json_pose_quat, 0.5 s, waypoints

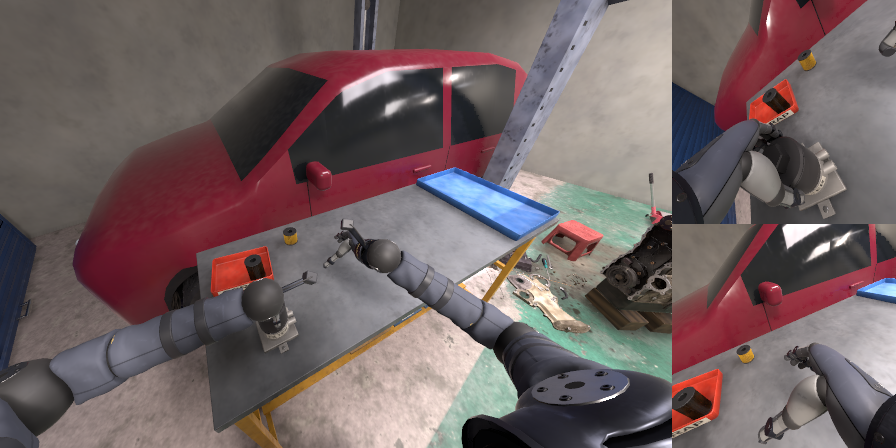R 586 -200 174, 44 56 -70, 79 -62 0, 96, tips 15 -12 123, 21 106 124, 4 106 125, -12 107 122, -28 104 102. L 502 9 107, 0 0 -100, -98 -18 0, 74, tips 15 -2 125, 21 -91 125, 4 -91 125, -13 -90 122, -27 -95 107. Base. Camera 131 -32 656, 73 -29 -62, -36 -93 0
{"right": {"position": [0.586, -0.200, 0.174], "rotation": [0.167, -0.829, -0.404, -0.348], "gripper": 0.096, "thumb": [0.015, -0.012, 0.123], "index": [0.021, 0.106, 0.124], "middle": [0.004, 0.106, 0.125], "ring": [-0.012, 0.107, 0.122], "little": [-0.028, 0.104, 0.102]}, "left": {"position": [0.502, 0.009, 0.107], "rotation": [0.002, -0.768, 0.641, -0.001], "gripper": 0.074, "thumb": [0.015, -0.002, 0.125], "index": [0.021, -0.091, 0.125], "middle": [0.004, -0.091, 0.125], "ring": [-0.013, -0.090, 0.122], "little": [-0.027, -0.095, 0.107]}, "base": [0.000, 0.000, 0.000]}

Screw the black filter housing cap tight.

{"right": {"thumb": [0.015, -0.013, 0.123], "ring": [-0.012, 0.106, 0.122], "little": [-0.028, 0.105, 0.102]}, "left": {"position": [0.501, 0.009, 0.108], "rotation": [0.002, -0.765, 0.644, 0.001], "gripper": 0.055, "thumb": [0.019, -0.057, 0.113], "index": [0.020, -0.059, 0.122], "middle": [0.004, -0.073, 0.122], "ring": [-0.013, -0.085, 0.122], "little": [-0.027, -0.087, 0.109]}, "base": [0.000, 0.000, -0.001]}
